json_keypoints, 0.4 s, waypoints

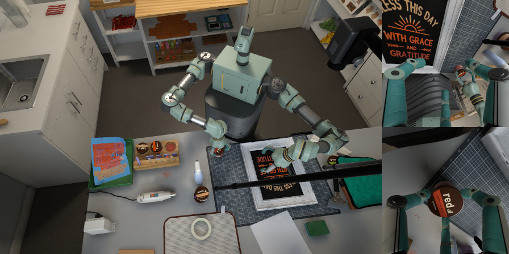R 378 59 59, -6 3 -100, 62 78 -1, 64, tips 0 -39 145, 35 21 146, -34 21 145. L 399 340 219, 0 -37 -93, 99 -12 5, 89, tips 0 52 147, 46 -26 147, -45 -26 147. Base. Camera 945 308 1280, -43 -33 -84, -52 85 -7
{"right": {"points": [384.2, 55.8, 178.9, 351.4, 26.7, 59.6, 403.7, 92.0, 58.7], "thumb": [0.0, -38.6, 145.3], "index": [35.1, 20.6, 145.8], "middle": [-34.2, 21.0, 145.2]}, "left": {"points": [398.5, 384.8, 330.7, 452.6, 333.1, 222.3, 344.8, 346.6, 216.6], "thumb": [0.0, 52.5, 147.0], "index": [45.5, -25.9, 147.0], "middle": [-45.4, -26.3, 147.1]}, "base": [0.0, 0.0, 0.000]}

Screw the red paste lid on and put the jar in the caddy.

{"right": {"points": [366.9, 67.5, 174.1, 353.3, 34.4, 54.5, 395.9, 88.3, 54.5], "thumb": [0.0, -8.3, 133.7], "index": [-6.7, -2.4, 122.9], "middle": [6.0, -0.9, 125.0]}, "left": {"points": [398.8, 386.4, 330.1, 453.1, 334.5, 221.8, 344.8, 348.1, 216.1], "thumb": [0.0, 52.7, 147.0], "index": [45.8, -26.0, 147.0], "middle": [-45.6, -26.5, 147.1]}, "base": [-0.1, 0.0, 0.000]}
